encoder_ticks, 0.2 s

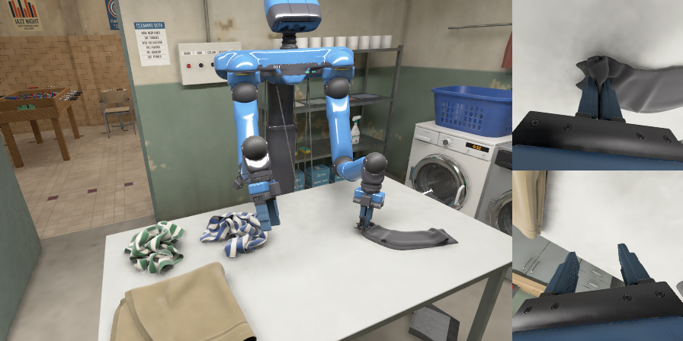R joints 6 38 94 8 -106 -59, 688 -250 1001, 44 9 -89, -76 56 -32, 60. L joints -7 22 99 7 -113 -37, 562 131 866, 12 -12 -99, 73 68 1, 9. Torso joints 614. Base. Camera 1395 -415 1476, -91 16 -39, 19 98 -3
2118,2479,3121,2144,841,1378,60,1966,2293,3180,2123,762,1628,9,614,0,0,2048

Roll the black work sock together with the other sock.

2118,2479,3121,2144,841,1378,60,1931,2270,3215,2126,754,1659,6,614,0,0,2048
